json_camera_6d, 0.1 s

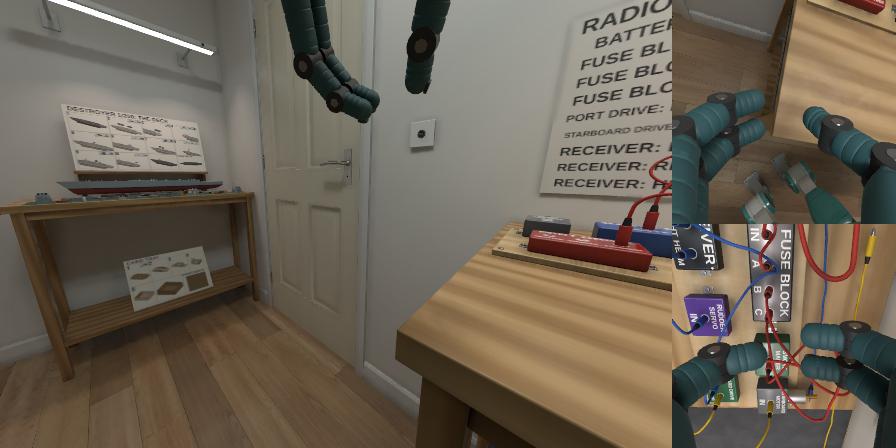R 597 -111 206, 0 98 21, 64 -16 75, 21, tips 0 -19 129, 12 18 131, -12 18 131. L 39 -108 173, 47 73 50, 79 -8 -61, 26, tips 0 22 146, 12 -21 147, -12 -21 147. Base. Head 0 13. Camera 124, 0 -98 -22
{"right": {"position": [0.597, -0.111, 0.206], "rotation": [-0.766, -0.131, 0.629, 0.643, -0.162, 0.749], "gripper": 0.021, "thumb": [0.000, -0.019, 0.129], "index": [0.012, 0.018, 0.131], "middle": [-0.012, 0.018, 0.131]}, "left": {"position": [0.039, -0.108, 0.173], "rotation": [0.407, -0.678, 0.612, 0.785, -0.082, -0.613], "gripper": 0.026, "thumb": [0.000, 0.022, 0.146], "index": [0.012, -0.021, 0.147], "middle": [-0.012, -0.021, 0.147]}, "base": [0.000, 0.000, 0.000], "head": [0.000, 0.219]}

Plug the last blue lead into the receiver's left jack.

{"right": {"position": [0.623, -0.116, 0.235], "rotation": [-0.760, -0.132, 0.636, 0.649, -0.161, 0.743], "gripper": 0.028, "thumb": [0.000, -0.023, 0.129], "index": [0.012, 0.022, 0.131], "middle": [-0.012, 0.022, 0.131]}, "left": {"position": [0.039, -0.107, 0.173], "rotation": [0.407, -0.677, 0.613, 0.785, -0.083, -0.614], "gripper": 0.026, "thumb": [0.000, 0.022, 0.146], "index": [0.012, -0.021, 0.147], "middle": [-0.012, -0.020, 0.147]}, "base": [0.000, 0.000, 0.000], "head": [0.000, 0.219]}
